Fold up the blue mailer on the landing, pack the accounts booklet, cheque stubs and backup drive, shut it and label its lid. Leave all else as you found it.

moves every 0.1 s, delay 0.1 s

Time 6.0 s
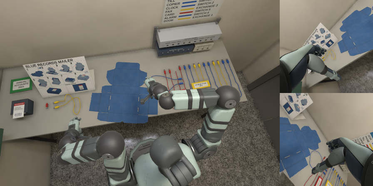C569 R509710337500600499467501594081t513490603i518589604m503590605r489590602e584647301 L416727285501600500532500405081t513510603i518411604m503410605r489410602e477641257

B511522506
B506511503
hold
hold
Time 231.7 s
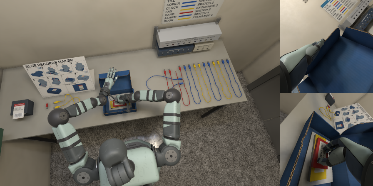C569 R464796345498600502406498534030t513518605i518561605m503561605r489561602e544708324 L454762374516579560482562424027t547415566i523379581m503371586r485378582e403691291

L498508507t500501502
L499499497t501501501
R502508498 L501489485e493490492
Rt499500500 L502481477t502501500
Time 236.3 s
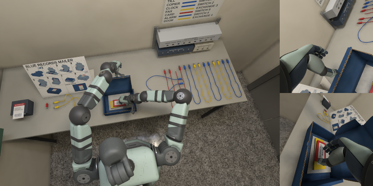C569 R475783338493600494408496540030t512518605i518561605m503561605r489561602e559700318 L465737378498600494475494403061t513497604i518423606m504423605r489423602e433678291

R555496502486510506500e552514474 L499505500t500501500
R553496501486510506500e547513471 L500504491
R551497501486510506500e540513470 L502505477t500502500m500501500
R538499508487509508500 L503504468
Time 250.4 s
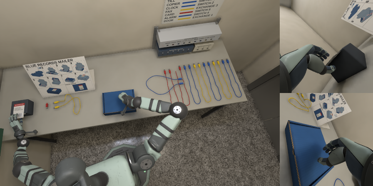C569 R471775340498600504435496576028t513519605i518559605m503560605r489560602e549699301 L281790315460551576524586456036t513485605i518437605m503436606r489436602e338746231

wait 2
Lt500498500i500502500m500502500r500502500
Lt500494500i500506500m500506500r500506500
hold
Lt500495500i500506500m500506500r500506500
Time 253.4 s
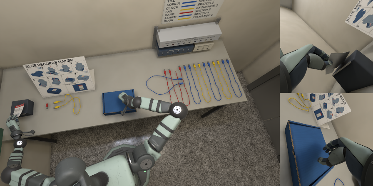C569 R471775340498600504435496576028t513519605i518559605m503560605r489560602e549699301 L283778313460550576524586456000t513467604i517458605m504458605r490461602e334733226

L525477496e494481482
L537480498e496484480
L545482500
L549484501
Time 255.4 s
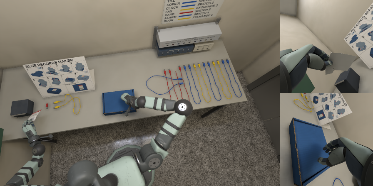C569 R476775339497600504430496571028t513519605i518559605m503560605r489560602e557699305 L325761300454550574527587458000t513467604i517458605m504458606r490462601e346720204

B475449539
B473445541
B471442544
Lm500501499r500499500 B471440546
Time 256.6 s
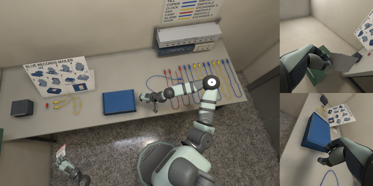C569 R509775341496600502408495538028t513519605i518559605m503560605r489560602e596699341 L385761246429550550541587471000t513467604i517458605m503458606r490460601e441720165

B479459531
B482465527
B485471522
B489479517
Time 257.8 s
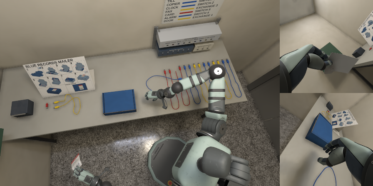C569 R519775344496600502403496525028t513519605i518559605m503560605r489560602e606699356 L409762233423550540545587477000t513467604i518458606m503458606r490460601e477720161

hold
hold
R496500502500499500500 L511500518499504501500
R491500505500497500500 L522500537497507503500
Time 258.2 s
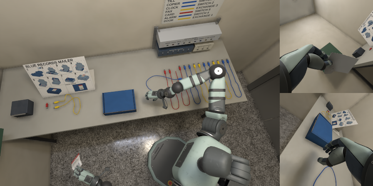C569 R520775344496600502403496526028t513519605i518559605m503560605r489560602e606699356 L409761233423550540545587477000t513467604i518458606m503458606r490460601e477720161

R489500507500497500500 L526500545496508503500
R489500507500497500500 L525500546497509503500
R490500506500497500500 L525500544497509503500e490509522
R490500505500497500500 L526500543497509503500e493510522
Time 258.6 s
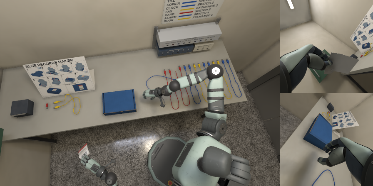C569 R515775347496600501402496521028t513519605i518559605m503560605r489560602e602698356 L419762251426549547538587468000t513467604i518458606m503458606r490460601e471720172

R490499504500497500500 L526499542497509503500e491505527
R490499505500497500500 L525498543497509503500e492502530
R489500506500497500500 L525500543497509502500
R489501506500497500500 L525501544496509503500
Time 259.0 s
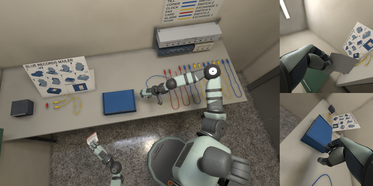C569 R510775349496600501401496517028t513519605i518559605m503560605r489560602e598698356 L430762270431548554529587459000t513467604i518458606m503458606r490460601e468723183

R489499506500498500500 L524500543496509503500
R490499505500498500500 L525499542497509503500
R490499505500497500500 L525499542497508503500
R490500505500497500500 L525500543497508502500
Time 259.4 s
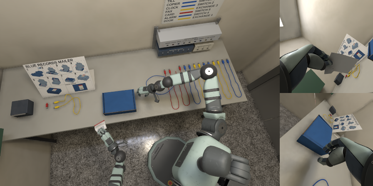C569 R505776352497600501401497513028t513519605i518559605m503560605r489560602e594698355 L441762290437549560519585451000t513467604i518458606m503458606r490460601e466723197

R489500505500497500500 L525500543497509502500t501494498i500505498m500502498r500499500
R489499505500497500500 L525499543497509503500
R489499505500497500500 L524499543497509503500
R489500505500497500500 L524499542497509503500
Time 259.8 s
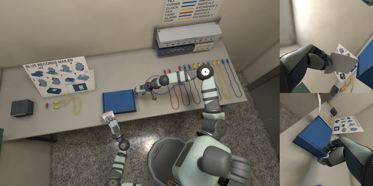C569 R500776355497600501400497508028t513519605i518559605m503560605r489560602e589698355 L452762310443549566509583445000t513467604i518458605m503458605r490459601e468722212

R490500505500497500500 L525499542497509503500t499494498r500499500
R490500505500497500500 L525500542496509503500
R489499505500498500500 L525499542496509502500
R490499504500498500500 L522499539497508502500
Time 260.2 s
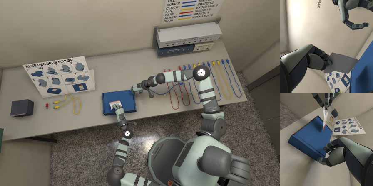C569 R495776358497600500400497504028t513519605i518559605m503560605r489560602e584699354 L463763330450550571497580441000t513467604i518458605m503457605r490458601e472720226

R494499502500498500500 L514499523
hold
hold
hold
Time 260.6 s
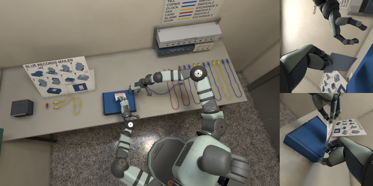C569 R492776360497600500400497501028t513519605i518559605m503560605r489560602e581699353 L470763341454552572491578439000t513467604i518458605m503457605r490458601e476720234

hold
hold
L500500499
L499500498e499504499
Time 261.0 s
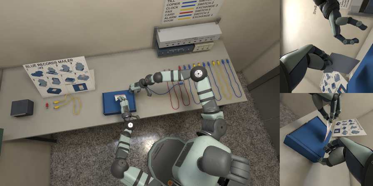C569 R492776360497600500400497501028t513519605i518559605m503560605r489560602e581699353 L469763341454551572491579439000t513467604i518458605m503457605r490458601e475720234

Le499505498
hold
hold
hold
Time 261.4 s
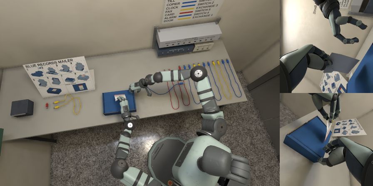C569 R492776360497600500400497501028t513519605i518559605m503560605r489560602e581699353 L469763340454551572491579439000t513467604i518458605m503457605r490458601e475721233

L500503501501502498500
L498507503501502496500
L497510504501502496500
L498509504501502496500
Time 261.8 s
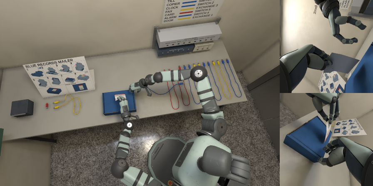C569 R492776360497600500400497501028t513519605i518559605m503560605r489560602e581699353 L469765342457552574492579439000t513467604i518458605m503457605r490458601e475723233

L499509501501502496500
L500509496
L501508492501501499500
R497500498 L501508490
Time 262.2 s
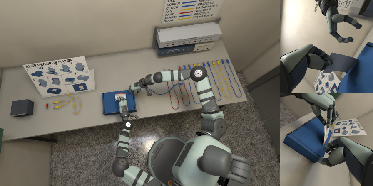C569 R492776360497600500400497501028t513519605i518559605m503560605r489560602e581699353 L468769343462554575495580440000t513467604i518458605m503457605r490458601e476727234

R480503496 L501509490
R461506493 L501509491
R452508492 L500510491
R453508491 L500511492t500494498i499506498m500502500
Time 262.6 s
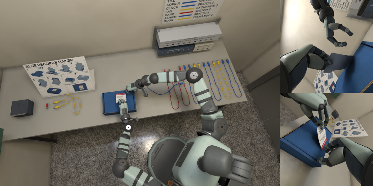C569 R483777359497600500400497501028t513519605i518559605m503560605r489560602e572701350 L469773339462553576495581441000t513467604i518458605m503457605r490458601e475729233

R463511492 L502510494
R475514494 L503509495
R487513496 L502506497
R496511498
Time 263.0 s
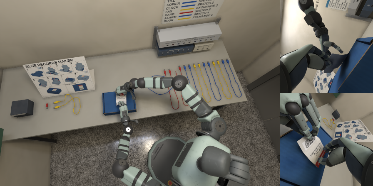C569 R466783356498600500400498501028t513519605i518559605m503560605r489560602e556708342 L468778337462553576495581441000t513468604i518459605m503457606r490458601e476732233

R500509499
R501507499
R501503499
R502501499
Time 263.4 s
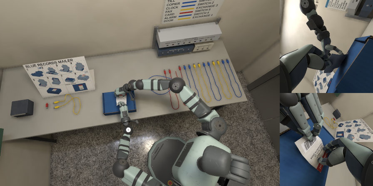C569 R464787356497600501400497501028t513519605i518559605m503560605r489560602e553711341 L468779337462553576495581441000t513468604i518459605m503457606r490458601e476733233

hold
hold
hold
hold
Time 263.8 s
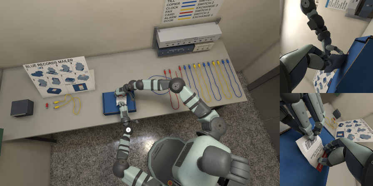C569 R465788356497600501400497501028t513519605i518559605m503560605r489560602e554711341 L468779337462553576495581441000t513468604i518459605m503458606r490458601e476733233

hold
hold
R502499499
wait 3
R501500499
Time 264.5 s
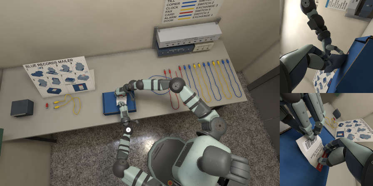C569 R465788356497600501400497501028t513519605i518559605m503560605r489560602e554711342 L468779337462553576495581441000t513468604i518459605m503458606r490457601e476733233

R501501499
R501503499
hold
R501504499 Lt501493498i499504498m500503498
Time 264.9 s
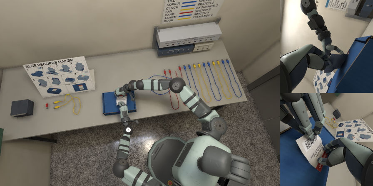C569 R465788356497600501400497501028t513519605i518559605m503559605r489560602e554711342 L468779337462553576495581441000t513468604i518459605m503458606r490457601e476733233

hold
R502504499t499501499m500501500
hold
hold
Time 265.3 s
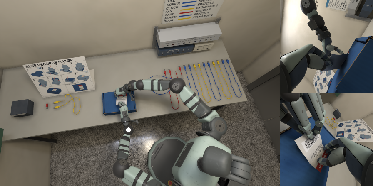C569 R465788356497600501400497501028t513518605i518559605m503559605r489560602e553712341 L469779337462553576495581441000t513469604i518460605m503459605r490458601e476733233

hold
Ri500499500
Rt500508499i500495499m500498500 Lt500496499i500502500m500501500
Rt501515497i500491498m500496499 Lt499500500i500499500m500500501
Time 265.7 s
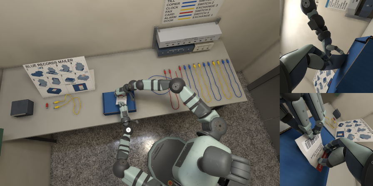C569 R465788356497600501400497501029t513518604i518559605m503560605r489560602e554712341 L468779337462553576495581441000t513469604i518460605m503459605r490458601e476733233

Rt502518496i500490498m500495499 Lt500501500m500499500r500499500
Rt501510498i500496499
Rt499489503i500508502m500502502 Lt500501500i500499501m500499499r500498500
R503503499 L501499499t500502500m500498500r500498500
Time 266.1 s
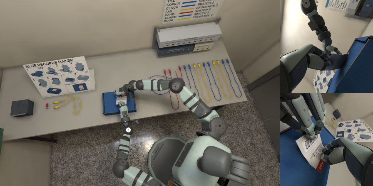C569 R464788356497600501400497501007t514534601i518550603m503557604r489560602e553712341 L468779337462553576495581441000t513470604i518459605m503458605r490457601e476733233

Ri500509501m500504502 Lt500506500i500495501m500494500r500494500
Rt499492501i500506501 Lt500510499i500489500m500489500r500492500
Rt499492500i500503500m500504501 Lt500510499i500487501r500492501
Rt499492501i500500501 Lt500508499i500492499
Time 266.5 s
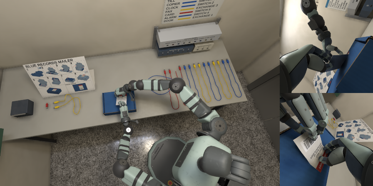C569 R465788356497600501400497501023t513524604i518561605m503558605r489560602e554712342 L468779337462553576495581441014t513477604i518452606m503450605r490450601e476733233

Rt499492501i500499500m500505502 Li500497500
Rt500493501 Lr500499500
Lt499500500
Rt500494501 Lt499498501
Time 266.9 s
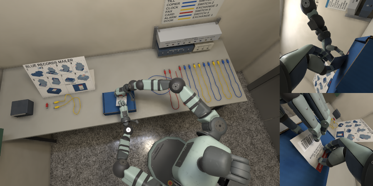C569 R464788356497600501400497501028t513519604i518560606m503559605r489560602e554712341 L468779337462553576495581441024t513483604i518446606m503446605r490447602e476733233

Lt499497501
R502504499 Lt500497501
R502504499500500499500m500504501 Lt500497500m501500500
L500500498t500496500i500498499m501498500r500498500
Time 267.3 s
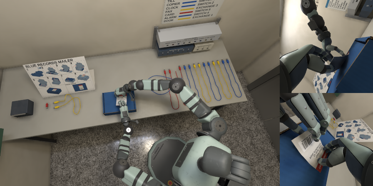C569 R464788356497600501400497501030t513517605i518560606m503560605r489560602e553712341 L469779336462553576495581441021t513480605i518446606m503446605r490446602e476733233

Rt499497501 L501500495t500496500
Rm500503501 L503500492
Rt499498500 L503500491
R503504499t499499500m500499500 L503500491
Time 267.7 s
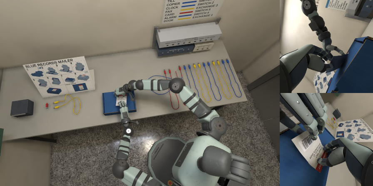C569 R464788356497600501400497501032t513517605i518560606m503563606r489560602e553711341 L469779334462553576495581441020t513477605i518444605m504444605r490444602e475733232

Rm500498500 L503500492t500501500
R502503500m500497499 L503501492t500501500
Rt499500500 L503501492
R502504499m500498499 L501496484e494499488
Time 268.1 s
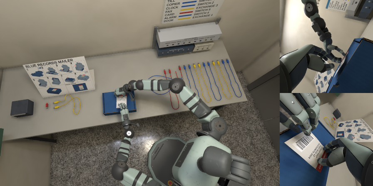C569 R465788356498600501400497501031t513517605i518560606m503561606r489560602e553712341 L470780331462553576495581441020t513477605i518444605m504444605r490444602e474732230

L497488471
R502503499t499500500 L486484464
Rt499500500 L470485467
L461487472
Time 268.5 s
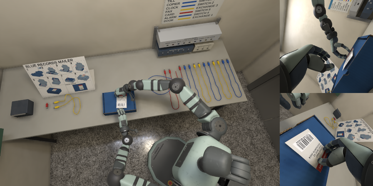C569 R465788356498600501400498501029t512518605i518560606m503560605r489560602e553712341 L466775319462553576495581441020t513477605i518444605m504444605r490444602e470728221

Rt500501500 L458487473
R502504500 L468490479
L486495490
R502503500
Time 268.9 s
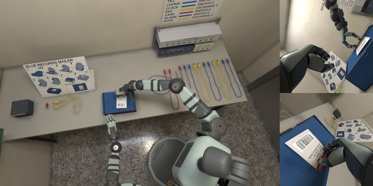C569 R465788356498600501400498501029t512518605i518560606m503560605r489560602e553712341 L450770309462553576495581441020t513477605i518444605m504444605r490444602e467721210

Rt501502500
hold
R501504500
hold
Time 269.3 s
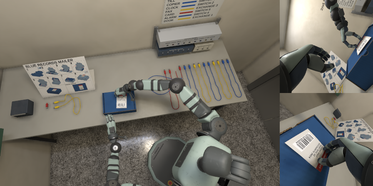C569 R465788356498600501400498501029t513518605i518560606m503560605r489560602e553712341 L450770309462553576495581441020t513477605i518444605m504444605r490444602e467721210

R501503499 L501500501
Rt500502500
hold
Rt500503500
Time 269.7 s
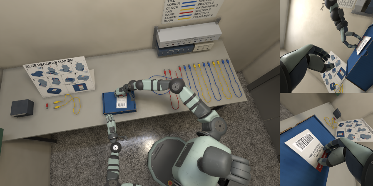C569 R465788356498600501400498501029t513518605i518560606m503560605r489560602e553712341 L450770309462553576495581441020t513477605i518444605m504444605r490444602e467721210

hold
R502503498
R502503493
R502503487
R502503483
R503502482t503501500
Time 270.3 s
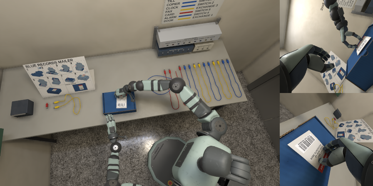C569 R465788354498600501400498501027t510520604i518560606m503560605r489560602e554711341 L450770309462553576495581441020t513477605i518444605m504444605r490444602e467721210

R503502482t503500500
R503502483t504499500
R502501483t504498500
R502501483
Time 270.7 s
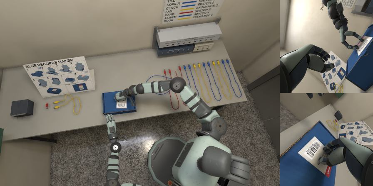C569 R465788347498600501400498501025t512522604i518560605m503560605r489560602e554709341 L450770309462553576495581441020t513477605i518444605m504444605r490444602e467721210

R503502483t503498500
R503501483t502498501
R502502483
R502502484t501497501
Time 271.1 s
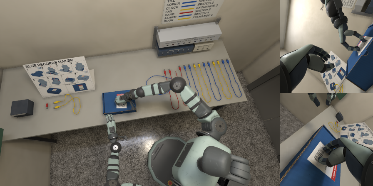C569 R466788340498600501400498501027t514520604i518560605m503560605r489560602e554707341 L450770309462553576495581441020t513477605i518444605m504444605r490444602e467721210

R502502489
Rt501498500
hold
Rt500498500
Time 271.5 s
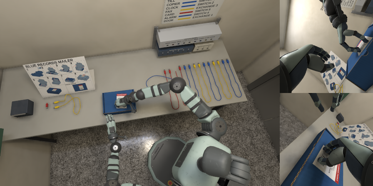C569 R466788336498600501400498501028t513519604i518560605m503560605r489560602e553707340 L450770309462553576495581441020t513477605i518444605m504444605r490444602e467721210

R502500499t500496500i500502500m500502500r500502500 Lt500502500i500498501m500498501r500498500
R502494499t500492500i500505500m500506500r500506500 Lt500505500i500495501m500495501r500494500
R504486499500501500500t500488500i500508500m500509500r500509500 Lt500508500i500492500m500492500r500491500
R511481496500506501500t500489500i500510500m500510500r500511500 Lt500511500i500490500m500490500r500489500
R519481493500512501500t499491500i500511500m500511500r500511500 Lt500512500i500489500m500489500r500489500
